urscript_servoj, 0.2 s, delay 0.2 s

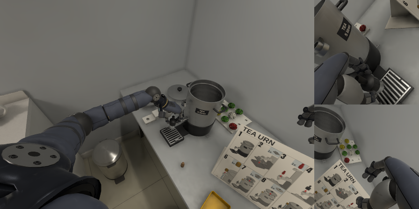R joints 111 59 -95 122 -104 73 -124, 502 -200 452, 0 0 -100, 98 18 0, 41, tips 15 19 124, 23 75 126, 6 75 126, -10 40 66, -22 39 60. L joints 37 41 -45 87 66 -57 -22, 572 202 155, -1 0 -100, -66 75 1, 34, tips 15 -22 124, 23 -71 125, 5 -71 125, -10 -41 56, -22 -41 51. Torso joints 799. Base. Camera 121 41 763, 61 35 -71, 50 -87 0
servoj([1.9346, 1.0369, -1.6625, 2.1314, -1.8204, 1.2743, -2.1694]) # right
rq_move(147) # right
set_thumb([0.015, 0.019, 0.124]) # right
set_index([0.023, 0.075, 0.126]) # right
set_middle([0.006, 0.075, 0.126]) # right
set_ring([-0.010, 0.040, 0.066]) # right
set_little([-0.022, 0.039, 0.060]) # right
servoj([0.6530, 0.7142, -0.7832, 1.5184, 1.1537, -1.0013, -0.3885]) # left
rq_move(164) # left
set_thumb([0.015, -0.022, 0.124]) # left
set_index([0.023, -0.071, 0.125]) # left
set_middle([0.005, -0.071, 0.125]) # left
set_ring([-0.010, -0.041, 0.056]) # left
set_little([-0.022, -0.041, 0.051]) # left
set_torso([0.799])
set_base([0.000, 0.000, 0.0000])

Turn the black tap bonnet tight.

servoj([1.9336, 1.0372, -1.6630, 2.1300, -1.8209, 1.2732, -2.1706]) # right
set_little([-0.021, 0.039, 0.060]) # right
servoj([0.5003, 0.6052, -0.6837, 1.7219, 0.4271, -1.1910, 0.5951]) # left
rq_move(163) # left
set_thumb([0.016, -0.022, 0.124]) # left
set_index([0.024, -0.072, 0.125]) # left
set_ring([-0.010, -0.040, 0.058]) # left
set_little([-0.022, -0.040, 0.053]) # left
set_base([0.000, 0.000, -0.0002])
